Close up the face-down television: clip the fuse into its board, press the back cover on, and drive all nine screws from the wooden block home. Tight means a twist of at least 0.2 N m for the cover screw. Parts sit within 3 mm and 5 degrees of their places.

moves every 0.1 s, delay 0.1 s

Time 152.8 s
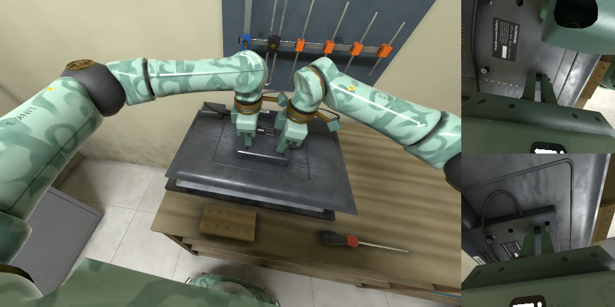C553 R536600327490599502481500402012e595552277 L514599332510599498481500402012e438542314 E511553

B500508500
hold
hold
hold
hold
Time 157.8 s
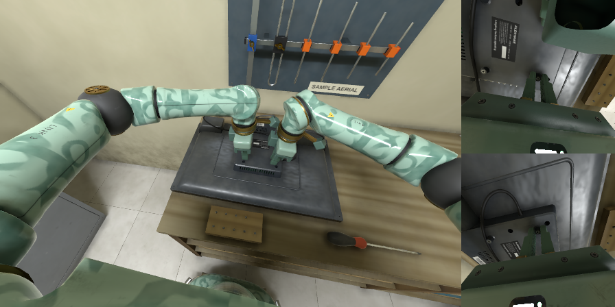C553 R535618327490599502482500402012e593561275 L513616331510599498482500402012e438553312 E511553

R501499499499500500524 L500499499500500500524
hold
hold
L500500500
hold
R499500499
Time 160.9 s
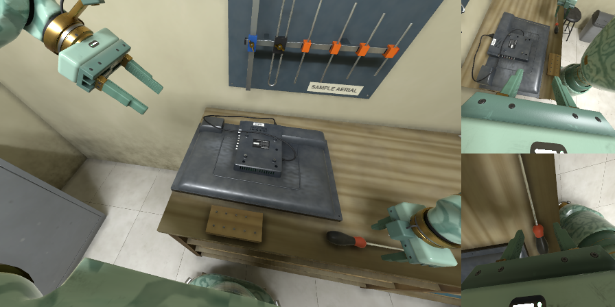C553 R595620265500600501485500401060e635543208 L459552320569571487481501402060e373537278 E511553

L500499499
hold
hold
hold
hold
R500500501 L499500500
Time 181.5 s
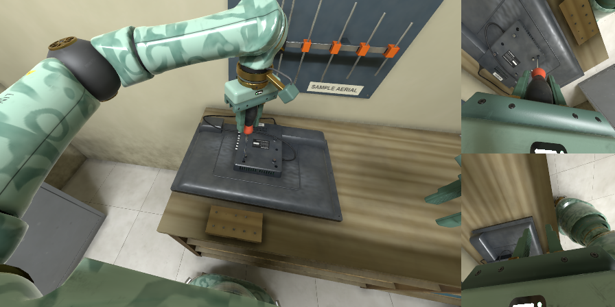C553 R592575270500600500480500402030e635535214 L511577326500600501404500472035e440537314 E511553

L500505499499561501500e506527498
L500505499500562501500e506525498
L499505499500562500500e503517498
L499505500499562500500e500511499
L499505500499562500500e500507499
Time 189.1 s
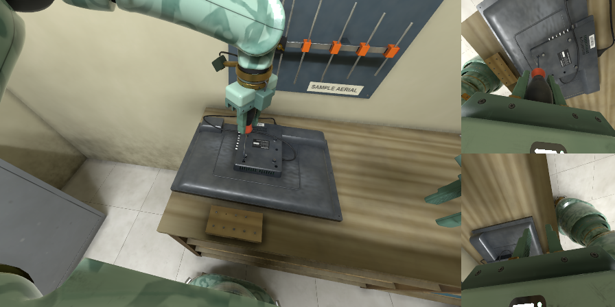C553 R592575270500600500480500402030e636535214 L511577326500600501588499548035e443503306 E511553

L500504500500562500500
L499504500499562500500
L499504500499562499500
L499504500499562499500
L500504500499561500500
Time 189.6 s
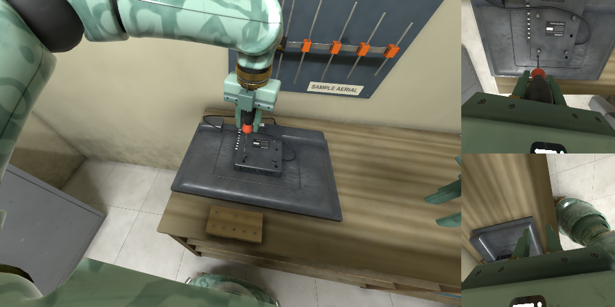C553 R592575270500600500480500402030e636535214 L511577326501600500583500444035e440515311 E511553

L500504499499562500500
L500504499499562500500
L499504499499561499500
L499504500499561499500
L500504499499563500500
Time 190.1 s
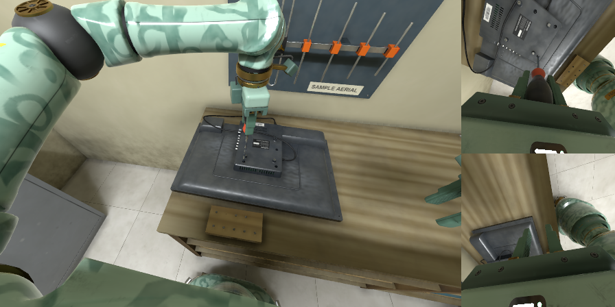C553 R592575270500600500480500402030e636535214 L511577326500600500489500401035e439526313 E511553

L500504499499561500500
L500504499499561500500
L499504499499562500500
L499504499499562500500
L499504500499562501500
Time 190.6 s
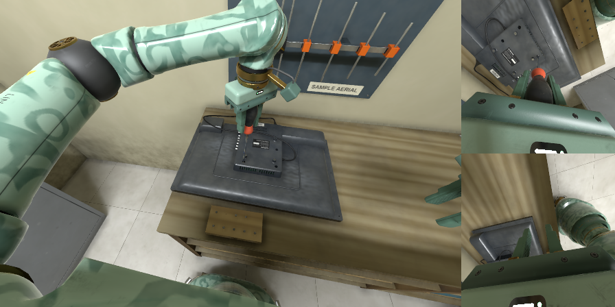C553 R592575270500600500480500402030e635535214 L511577326499600501407500464035e440536314 E511553

L499504500499562501500e506527498
L499504500499561501500
L499504500499562500500e504519498
L499504500499562500500e501510499
L499504500500561500500e499505500
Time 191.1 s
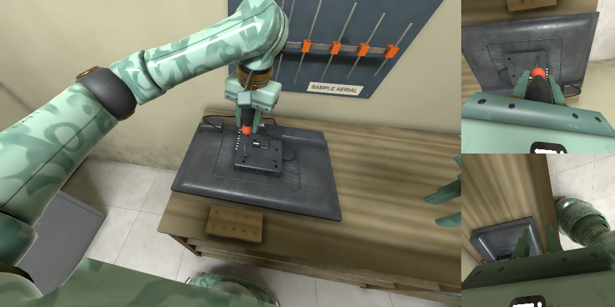C553 R592575270500600500480500402030e636535214 L511577327499600501425499566035e443545313 E511553

L499504500500562500500e499504500
L499504500500558501500e500505500
L500500500500537501500e500499500
L499496500500512501500
L499495500500479500500
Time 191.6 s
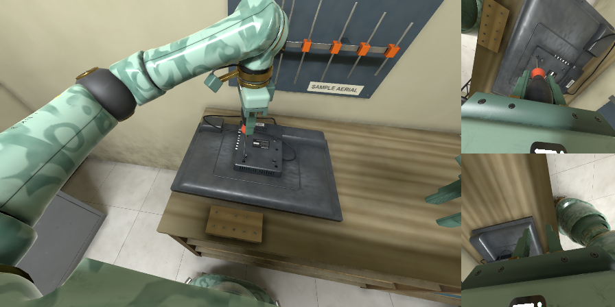C553 R592575270500600500480500402030e635535214 L511577326500600501490499600035e442544313 E511553

L499496500500454500500
L500498499500442500500
L500499499501440500500
L500499499501440500500e497482500
L499499500500439500500
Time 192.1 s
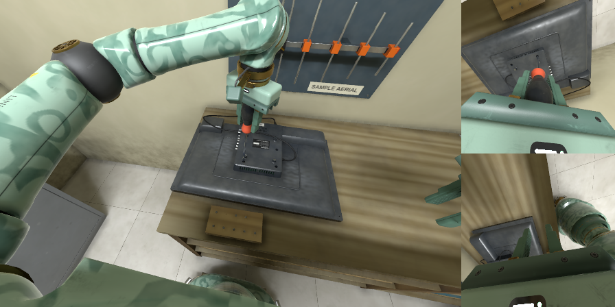C553 R592575270500600500480500402030e635535214 L511576326499600501412498548035e440533314 E511553

L499499500500441499500
L500498499500440500500
L500499498500440500500
L500499499500440500500
L500499499500440500500
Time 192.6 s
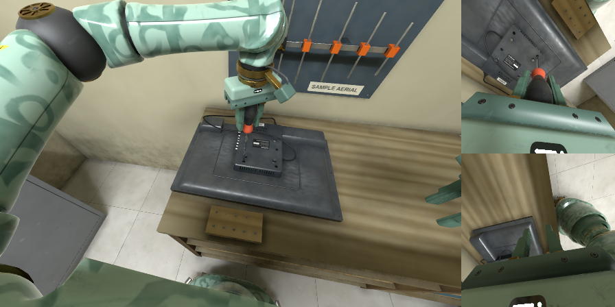C553 R592575270500600500480500402030e635535214 L510576326499600500417499445035e440522312 E511553

L500499499500440500500
L500499499500440500500
L500499499500439500500
L500498500500440500500
L500498500500440500500
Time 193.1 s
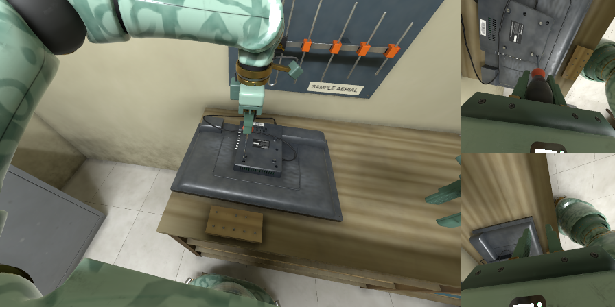C553 R592575270500600500480500402030e636535214 L511576326500600499510499401035e441511309 E511553

L500499500501440500500
L500499499501440500500
L500499499500440500500
L500499499500440499500e506485493
L500499500500440499500e501492496
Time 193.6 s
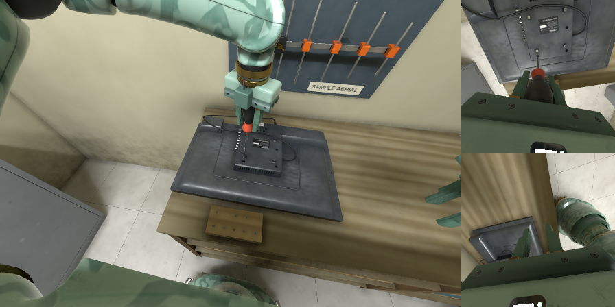C553 R592575270500600500480500402030e635535214 L511577326501600500593499463035e444501305 E511553

L499499499500440500500e500498499
L499500499500440500500e500500500
L500499499500440500500e502498499
L500499499500440500500
L500499499500444500500
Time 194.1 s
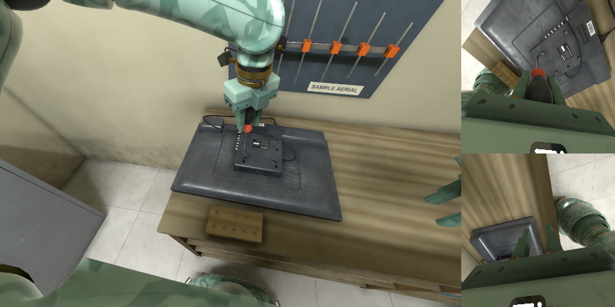C553 R592575270500600500480500402030e636535214 L511577326500600501576499565035e445499304 E511553

L500500500501464500500
L499501500501486500500
L499502500
L499502500
hold
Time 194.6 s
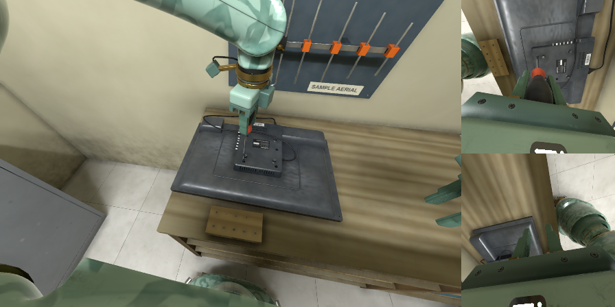C553 R592575270500600500480500402030e636535214 L511578326500600501551499586035e447496302 E511553

L500500499500500500500
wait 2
L500502500
L499504501500504500500
L500504501500524500500
L500504500500546500500
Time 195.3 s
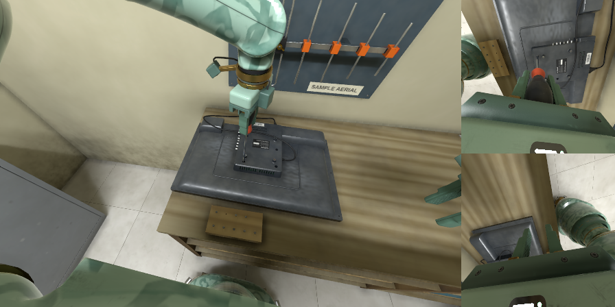C553 R592575270500600500480500402030e635535214 L511578326500600501561499579035e446498304 E511553

L500504500500559500500
L499504500500562499500
L500504500500561499500
L500504500500562499500
L500504500500562500500
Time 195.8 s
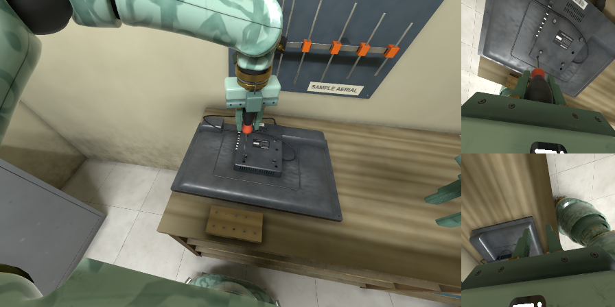C553 R592575270500600500480500402030e636535214 L511578326501600501599499484035e441509309 E511553

L500504500500561499500
L500504499499562499500
L500504499499562500500
L500504499499561500500
L499504499499562500500
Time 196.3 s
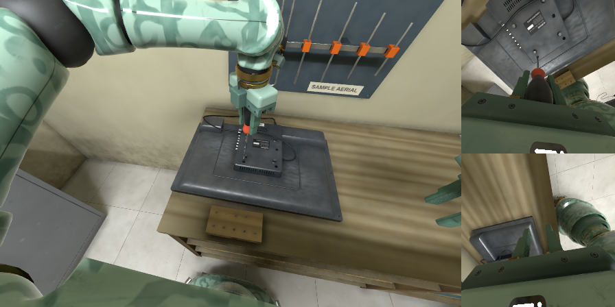C553 R592575270500600500480500402030e635535214 L511578326500600500532500405035e439520312 E511553

L499504499499561499500
L499504499499562500500
L500504500499562500500
L500504500499562500500
L499504499499562500500
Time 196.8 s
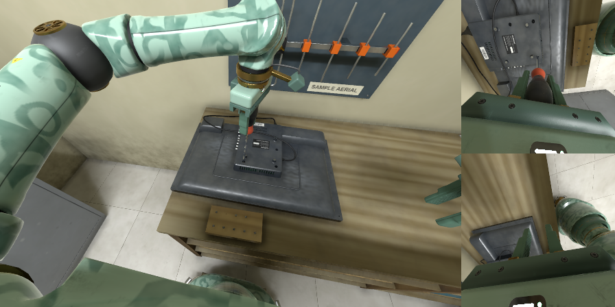C553 R592575270500600500480500402030e635535214 L511578326499600499432499427035e440531314 E511553

L499504499499562500500
L499504499499562500500
L499504500499561501500
L499504500499562501500e506526498
L499504500499562501500e506525498
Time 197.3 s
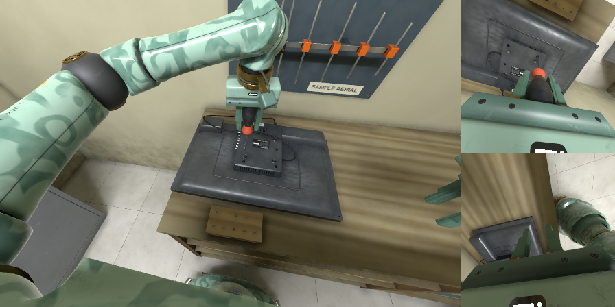C553 R592575270500600500480500402030e635535214 L511578326499600500404499527035e442541313 E511553

L499504500499561500500e503514499
L499504501499561500500e500507499
L499504500500562500500e499506499
L499504500500557501500e499505499
L499500500500537501500e500501500
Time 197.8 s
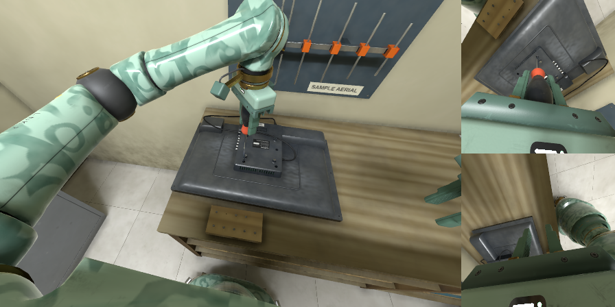C553 R592575270500600500480500402030e636535214 L511578327499600502477498597035e443545313 E511553

L499496501500511501500
L499495500500480500500
L499496499500455500500
L500498499500443500500
L500499500500440500500
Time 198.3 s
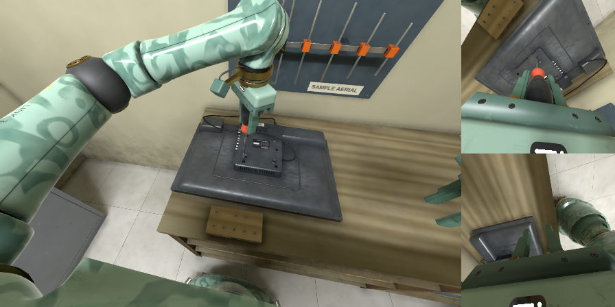C553 R592575270500600500480500402030e636535214 L510577326498600501440498580035e442538314 E511553

L500499499501440500500e497482500
L500499499501440500500
L500499499500441500500
L500498499500440499500
L499499499500440500500
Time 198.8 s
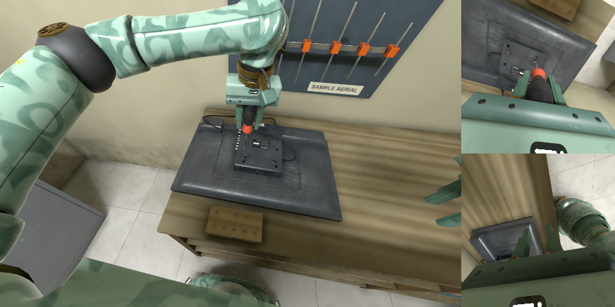C553 R592575270500600500480500402030e635535214 L511577326499600499401499484035e440527313 E511553

L499499499500440500500
L500499499500440500500
L501499499500440500500
L501499499500440500500
L500499499500439500500
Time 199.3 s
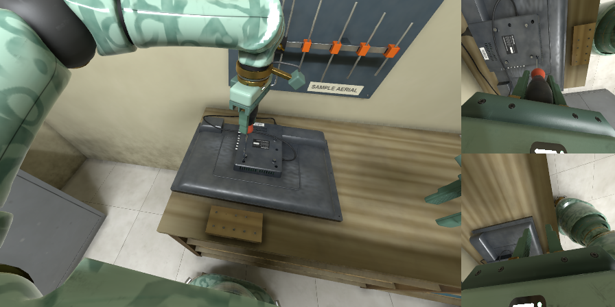C553 R592575270500600500480500402030e636535214 L511577326500600498468499405035e440516311 E511553

L500499499500440500500
L500499500500440500500
L500499500500441500500
L500499500500441500500
L500499499500439500500
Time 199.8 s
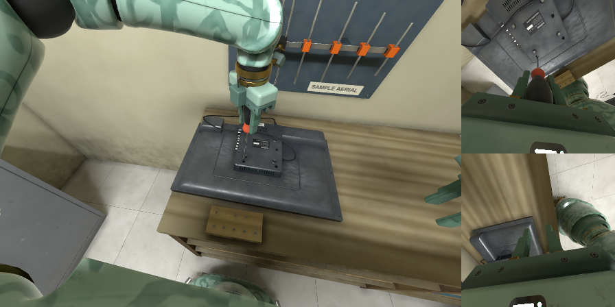C553 R592575270500600500480500402030e636535214 L511577326501600499569499428035e442506307 E511553

L499498499501440500500
L499499499501440500500e504488494
L500499500500441499500e501496498
L500500500500439499500e501498499
L500499500500440500500e501500500
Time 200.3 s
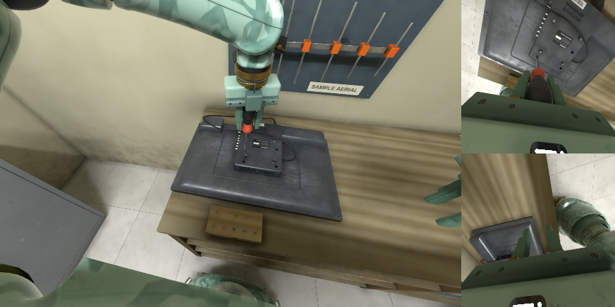C553 R592575270500600500480500402030e636535214 L511577326502600501596498528035e444500304 E511553

L499499499500441500500
L499499499500444500500e507487492
L499500499500464500500
L500501500500486500500
L500502500
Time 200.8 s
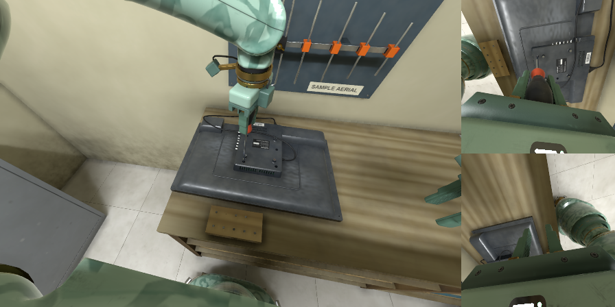C553 R592575270500600500480500402030e635535214 L511577326500600502551499586035e446496303 E511553

L500502499
L500501499
L500500499500500500500
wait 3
L499502500
L499504500500504500500
